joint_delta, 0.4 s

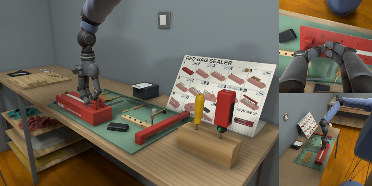R joints 79 28 -110 113 -71 -18 65, 580 -65 97, -1 0 -100, -32 95 0, 0, tips 0 -12 176, 15 9 177, -15 9 177. Torso joints 899. Camera 261 -917 406, 54 79 -30, 82 -57 0

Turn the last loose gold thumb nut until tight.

R470509539500473486933500t500503499i500499500m500499499
